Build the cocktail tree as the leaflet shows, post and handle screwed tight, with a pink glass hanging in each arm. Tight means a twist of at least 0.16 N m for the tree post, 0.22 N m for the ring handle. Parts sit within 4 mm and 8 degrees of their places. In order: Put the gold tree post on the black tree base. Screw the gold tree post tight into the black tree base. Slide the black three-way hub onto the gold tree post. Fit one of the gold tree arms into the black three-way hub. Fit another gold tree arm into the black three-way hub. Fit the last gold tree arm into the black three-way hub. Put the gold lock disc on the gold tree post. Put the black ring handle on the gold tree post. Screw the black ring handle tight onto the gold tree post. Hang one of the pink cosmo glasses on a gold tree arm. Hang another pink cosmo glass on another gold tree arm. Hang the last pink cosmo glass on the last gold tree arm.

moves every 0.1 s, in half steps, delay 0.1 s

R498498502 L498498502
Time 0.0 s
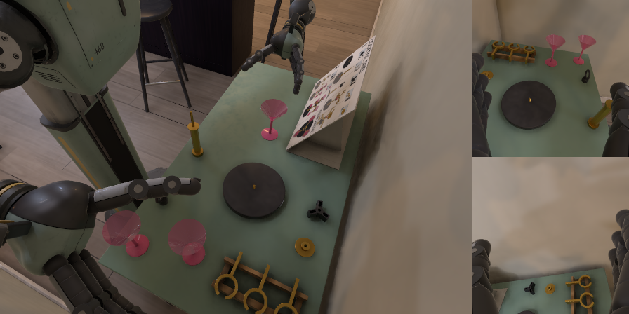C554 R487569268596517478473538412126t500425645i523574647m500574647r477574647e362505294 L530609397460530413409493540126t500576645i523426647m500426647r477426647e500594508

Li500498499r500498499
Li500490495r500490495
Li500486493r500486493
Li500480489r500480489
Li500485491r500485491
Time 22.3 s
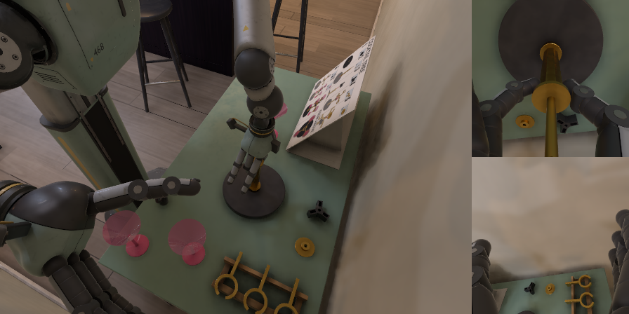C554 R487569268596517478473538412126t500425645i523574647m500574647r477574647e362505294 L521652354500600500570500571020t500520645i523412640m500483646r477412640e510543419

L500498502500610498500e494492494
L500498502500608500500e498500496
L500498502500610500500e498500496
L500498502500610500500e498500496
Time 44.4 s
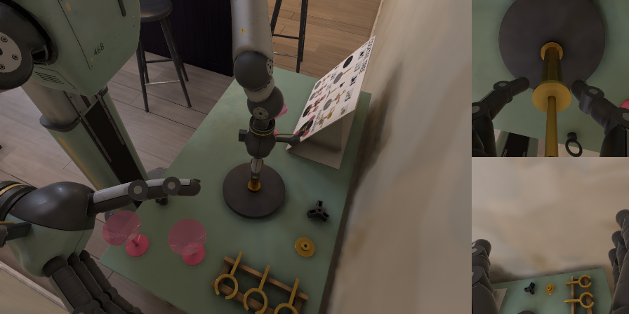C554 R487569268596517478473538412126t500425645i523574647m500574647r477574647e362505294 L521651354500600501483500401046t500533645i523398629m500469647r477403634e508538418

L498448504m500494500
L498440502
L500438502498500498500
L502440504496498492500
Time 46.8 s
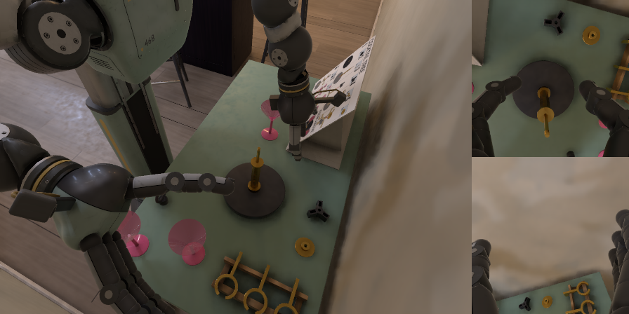C554 R495569269590517461457538418126t500425645i523574647m500574647r477574647e376505318 L546621347525596486469494405061t500540645i523398629m500461647r477402633e539517423

hold
hold
hold
hold
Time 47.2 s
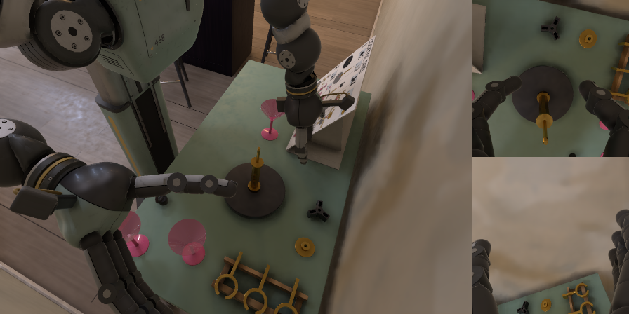C554 R493569269590516459456538419126t500425645i523574647m500574647r477574647e376505320 L546620346526595485467494406061t500540645i523398629m500461647r477402633e540517422

hold
hold
hold
hold
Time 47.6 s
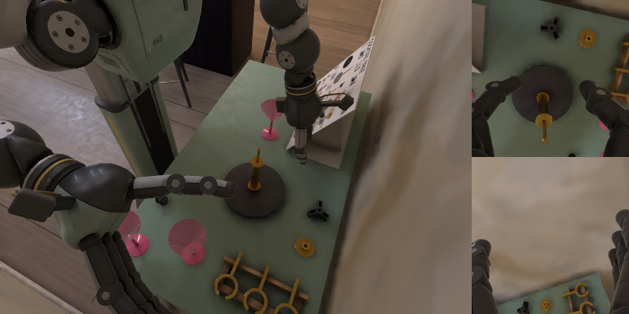C554 R494569269590517459456538419126t500425645i523574647m500574647r477574647e377505319 L547620346525596485467494406061t500540645i523398629m500461647r477402633e540517422

hold
hold
L506512502498500502500
L512530500494500502500
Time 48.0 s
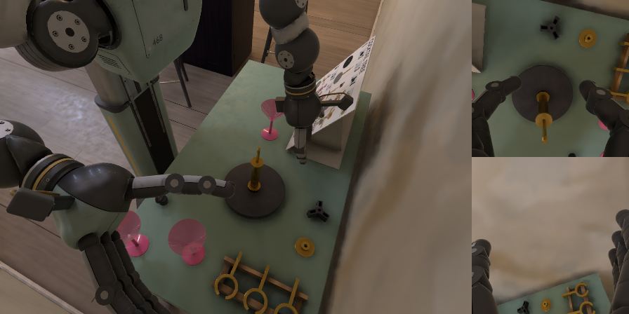C554 R493569269590516459456538419126t500425645i523574647m500574647r477574647e377505319 L547620345526596485467494406061t500540645i523398629m500461647r477402633e541518422

L518550498490500504500
L524566494486500506500
L528578492484500506500
L530588493486500506500
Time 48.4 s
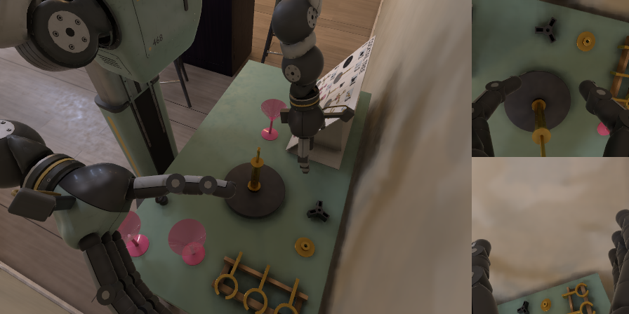C554 R494569269590517459456538419126t500425645i523574647m500574647r477574647e377505319 L552633344522595478468486406061t500540645i523398629m500461647r477402633e548527424

L532592491
L532592491496498498500
L530592489504496492500e507586466
L530590489510496488500e497598456
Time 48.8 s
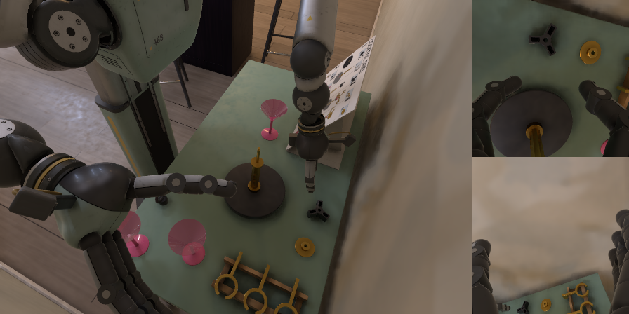C554 R494569269590517459456538419126t500425645i523574647m500574647r477574647e377505319 L558651342521594473468481407061t500540645i523398629m500461647r477402633e552539422

L524576488514496484500e481590448
L520560492516494482500e469576445
L512542496514494484500e469562453
L506526498510496490500e477546468
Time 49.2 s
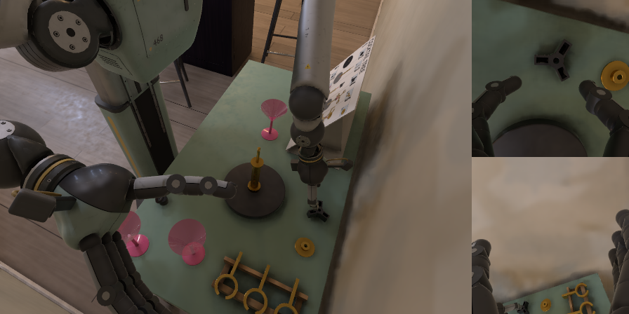C554 R494569269590517459456538419126t500425645i523574647m500574647r477574647e377505320 L565669339533593486471496404061t500540645i523398629m500461647r477402633e548561410

L502510500504498494500
hold
hold
L500498502500500500500
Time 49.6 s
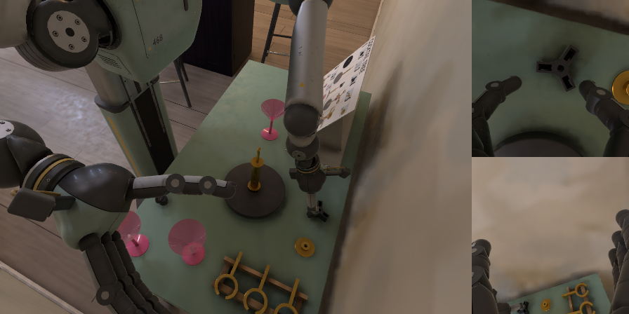C554 R494569269590517459456538419126t500425645i523574647m500574647r477574647e377505319 L565672339536593489472500404061t500540645i523398629m500461647r477402633e546563408

hold
hold
L504514498e496522496
L510532494500498500500e492550492
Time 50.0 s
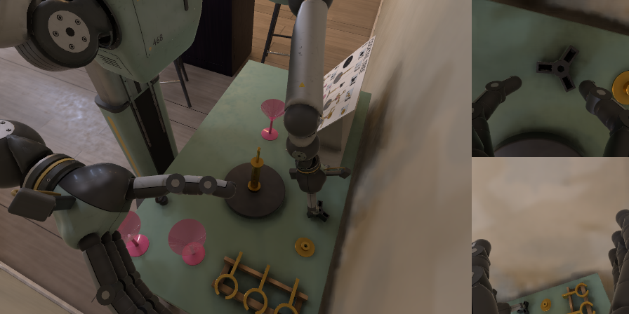C554 R494569269590517459456538419126t500425645i523574647m500574647r477574647e377505319 L566672338536593489472500404061t500540645i523398629m500461647r477402633e546565408

L512540494e492558496
L512538496e492550498
L510532500e492534498
L508520502e492522494
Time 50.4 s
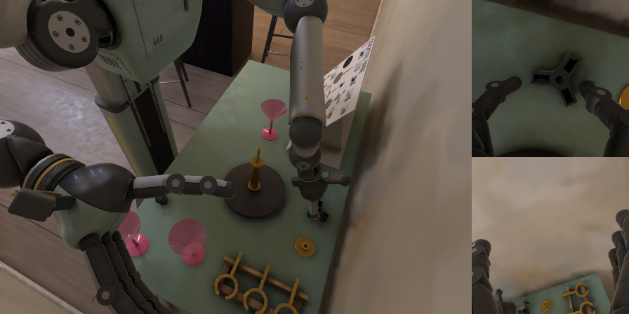C554 R494569269590517459456538419126t500425645i523574647m500574647r477574647e377505319 L568680337536593490473500404061t500540645i523398629m500461647r477402633e545574407

L504508502e494510496
Le496508496
hold
Lt500498500m500502500
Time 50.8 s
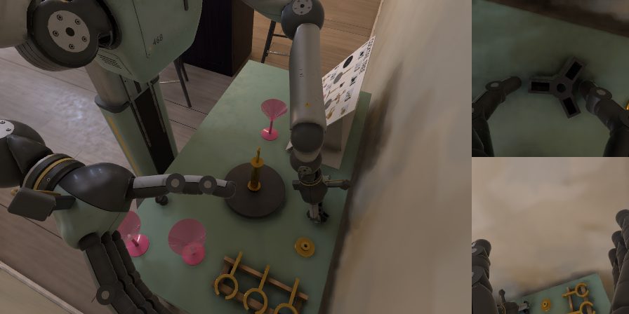C554 R494569269590517459456538419126t500425645i523574647m500574647r477574647e377505319 L569683337536593490473500404061t500540645i523398629m500461647r477402633e544577407

Lt500495500m500505500
Lt500491500m500509500
Lt500489500m500511500
Lt500498499m500503499
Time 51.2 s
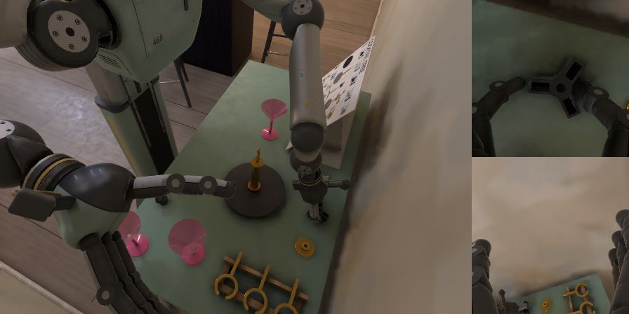C554 R494569269590517459456538419126t500425645i523574647m500574647r477574647e377505319 L569683337536593490473500404051t500535645i523398629m500467647r477402633e544577407

Lt500491498i500503503m500514497r500497497
Lt500498500i500500499m500503500r500495496
Lt500499500m500499500
Lt500492499i500501500m500510498r500496497
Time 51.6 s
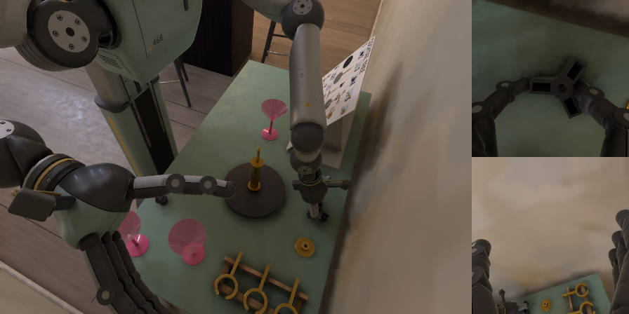C554 R494569269590517459456538419126t500425645i523574647m500574647r477574647e377505319 L569683337536593490473500404042t500532645i523400631m500472647r477401632e544577407

Lt500484496i500502502m500523492r500501501
Lt500478493i500504503m500532487r500506505
Li500505504r500507506
Lt500478493i500506504m500532488r500508506
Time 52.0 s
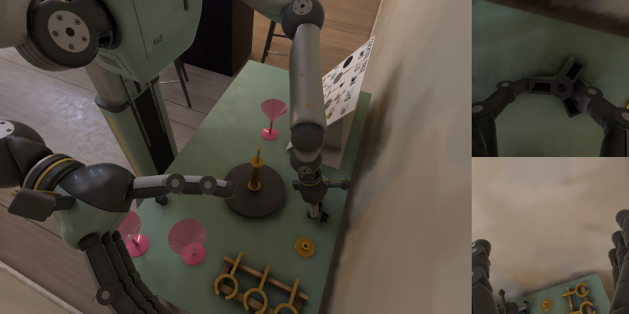C554 R494569269590517459456538419126t500425645i523574647m500574647r477574647e377505319 L569683337536593490473500404038t500530644i523405635m500474646r477403635e544577407

Li500507505r500506505
Lr500505503
Li500506504r500502501
Li500504502r500502501
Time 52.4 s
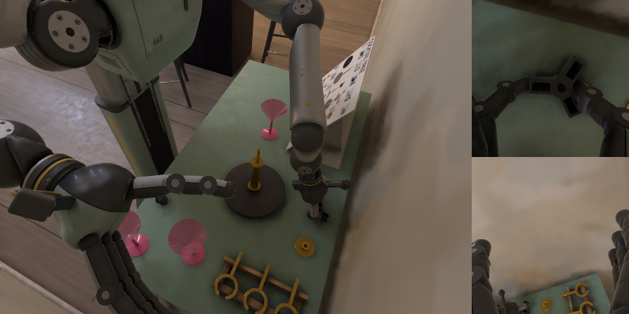C554 R494569269590517459456538419126t500425645i523574647m500574647r477574647e377505319 L569683337536593490473500404038t500529644i523412640m500474646r477411640e544577407

Li500502501r500505503
Li500501501
Li500503502
Li500502501r500503501
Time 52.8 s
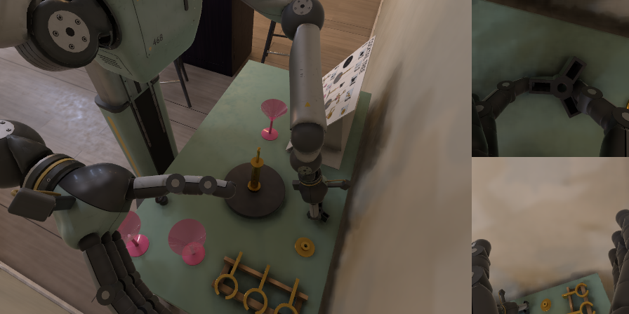C554 R494569269590517459456538419126t500425645i523574647m500574647r477574647e377505319 L569683337536593490473500404038t500529644i523414642m500474646r477415642e544577407

Li500499499r500502501
L500486502i500499499r500502501
L498472504500502500500i500501500r500503501
L492456508500508500500
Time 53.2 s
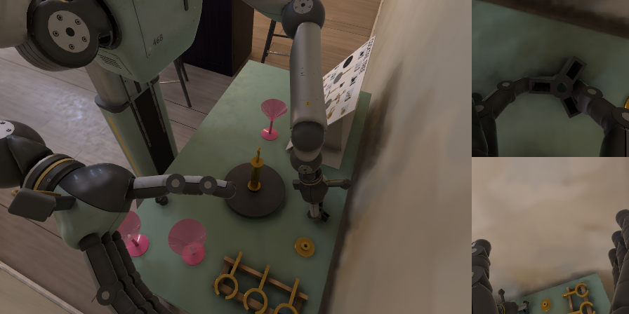C554 R494569269590517459456538419126t500425645i523574647m500574647r477574647e377505319 L569680336536593490473500404038t500529644i523415642m500474646r477418644e545575408

L486444512502516502500i500503502
L480426516502526502500i500504502r500503501
L472412518500536502500
L466404521500540502500i500501500
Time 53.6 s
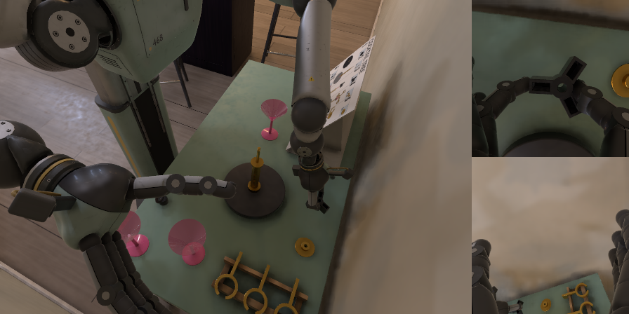C554 R494569269590517459456538419126t500425645i523574647m500574647r477574647e376505319 L565665339533593484455500411038t500529644i523420644m500474646r477422645e552562415

L460400525500540504500i500501500
L453400529500540502500
L449400531500540500500i500503501
L447404531500538500500
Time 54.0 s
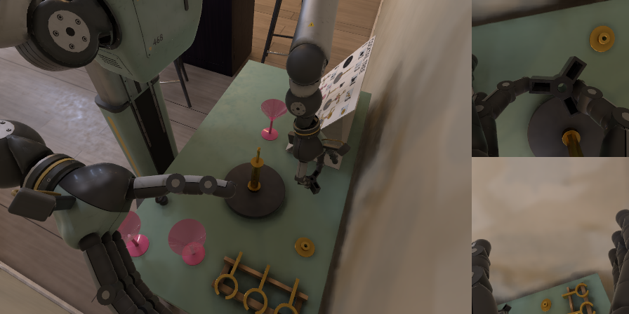C554 R494569269590516459456538419126t500425645i523574647m500574647r477574647e376505319 L555644344526593474430500428038t500529644i523421645m500474646r477423645e557545427

L445406531500532500500
L437414533498522500500
L427424533498514500500
L419438533e480450504
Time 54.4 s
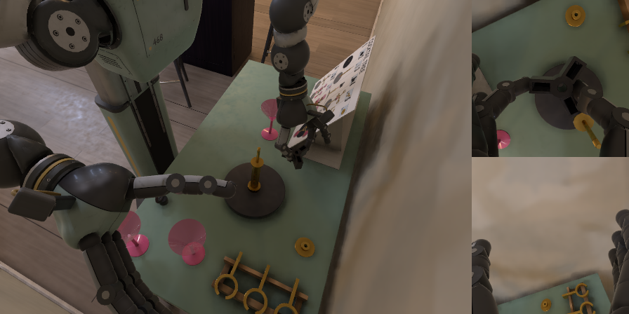C554 R494569269590517459456538419126t500425645i523574647m500574647r477574647e377505319 L541625351522592469418500442038t500529644i523423645m500474646r477423645e557533435

L413454532
L421472529502500500500
L436486523
L454494517
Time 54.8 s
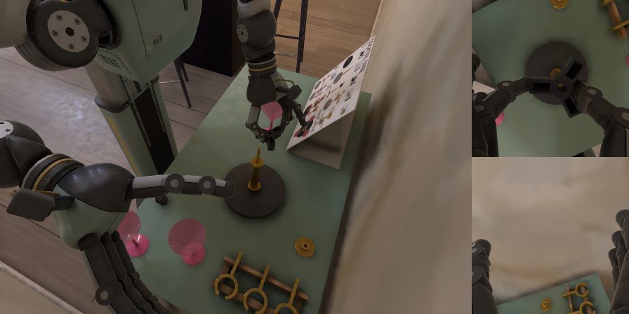C554 R493569269590516459456538419126t500425645i523574647m500574647r477574647e377505319 L525619356522593469418500443038t500529644i523423645m500474646r477423645e552525432

L472498512
L486500508
L494498504
hold
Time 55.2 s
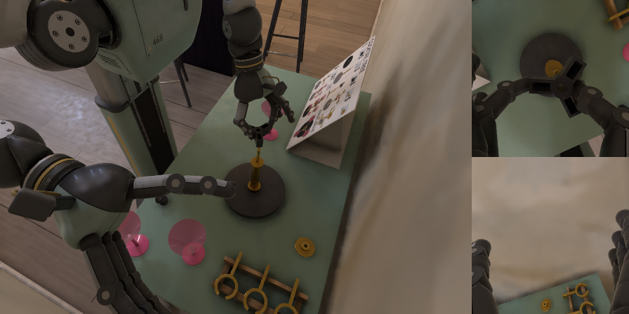C554 R494569269590517459456538419126t500425645i523574647m500574647r477574647e377505319 L521619358522593470418500443038t500529644i523423645m500474646r477423645e551525431

hold
L502510498
L506522496
L508528496
L508526498
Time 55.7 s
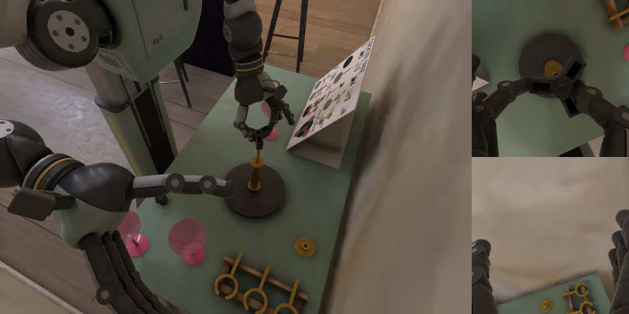C554 R494569269590517459456538419126t500425645i523574647m500574647r477574647e377505319 L522622357521593470418500443038t500529644i523423645m500474646r477423645e551527429

L504522500
L500514502
L500506502
hold
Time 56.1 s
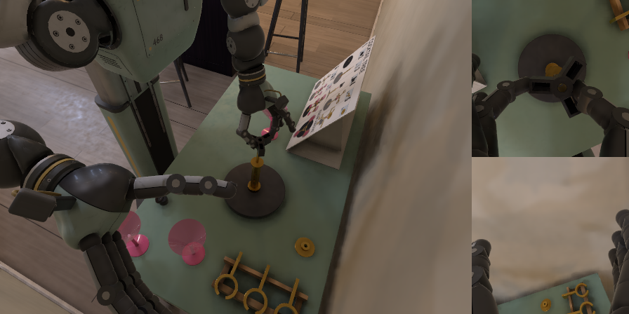C554 R494569269590517459456538419126t500425645i523574647m500574647r477574647e377505319 L523626356521593470418500443038t500529644i523423645m500474646r477423645e552530428

hold
hold
L498500504
hold
L498502504
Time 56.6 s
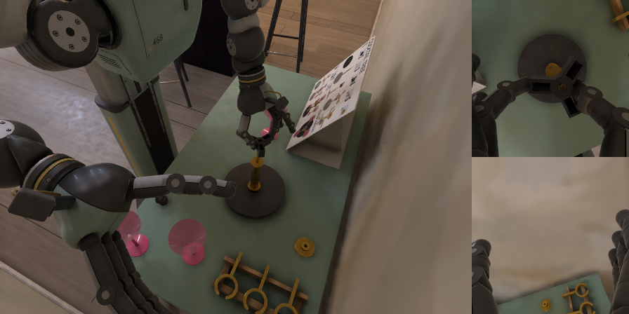C554 R494569269590517459456538419126t500425645i523574647m500574647r477574647e377505319 L523627356521593470418500443038t500529644i523423645m500474646r477423645e552530428

L498504504
L498504504
L500504502
L500504502
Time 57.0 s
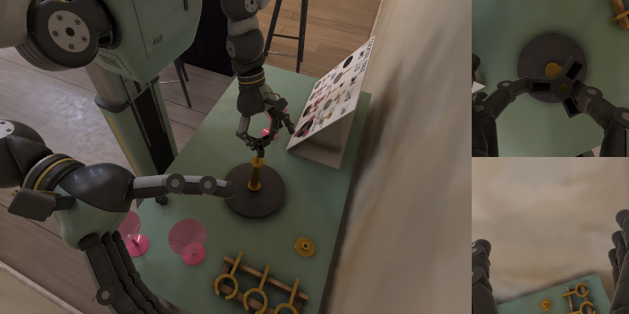C554 R494569269590517459456538419126t500425645i523574647m500574647r477574647e377505319 L523628356521593470418500443038t500529644i523423645m500474646r477423645e552531428

L500504502
L498506504
L498508504
L500508504
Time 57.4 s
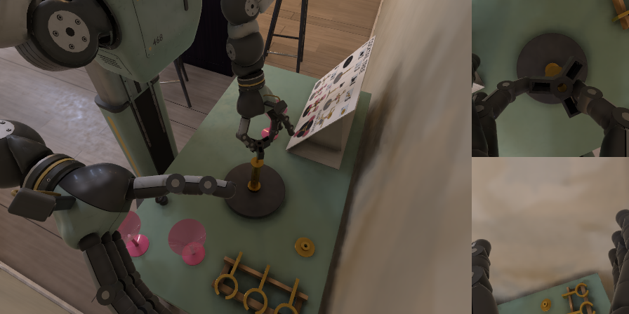C554 R494569269590517459456538419126t500425645i523574647m500574647r477574647e377505319 L523630356522593469418500443038t500529644i523423645m500474646r477423645e552532427

L500506502
L500504502
L500504504
L498506504
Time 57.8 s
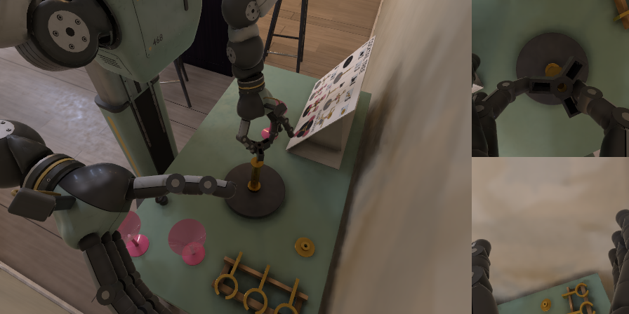C554 R494569269590517459456538419126t500425645i523574647m500574647r477574647e377505319 L523631356521593470418500443038t500529644i523423645m500474646r477423645e553533427

L498508504
L500510502
L500510502
L498508504
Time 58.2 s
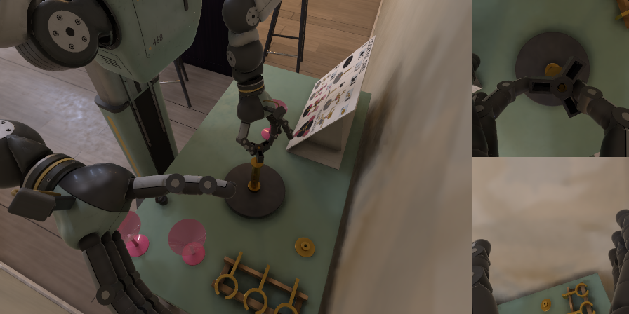C554 R494569269590517459456538419126t500425645i523574647m500574647r477574647e377505319 L523634356521593470418500443038t500529644i523423645m500474646r477423645e553535426

L498508504
L498510504
L500510502
L500510502
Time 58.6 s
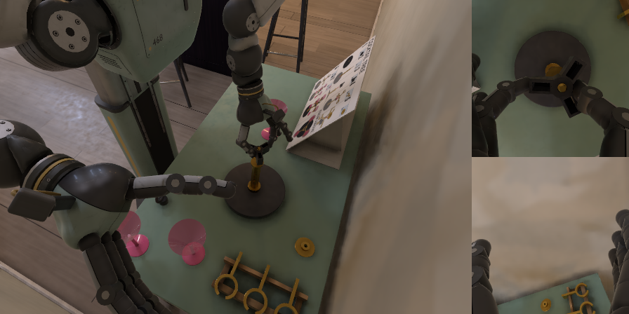C554 R494569269590517459456538419126t500425645i523574647m500574647r477574647e377505319 L523636356522593470418500443038t500529644i523423645m500474646r477423645e553536425

L498510502
L498508504
L498508504
L498510502
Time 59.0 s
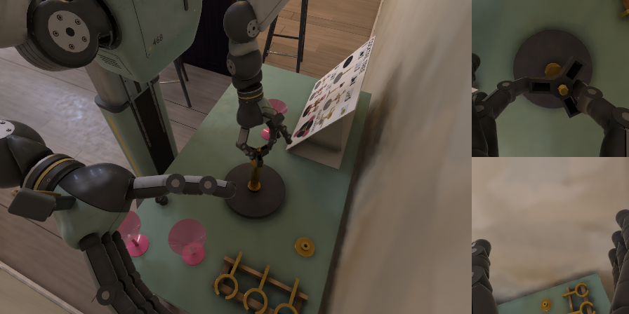C554 R494569269590517459456538419126t500425645i523574647m500574647r477574647e377505319 L523638356522593470418500443038t500529644i523423645m500474646r477423645e553538425

L500510502
L500510504
L498510504
L498508502
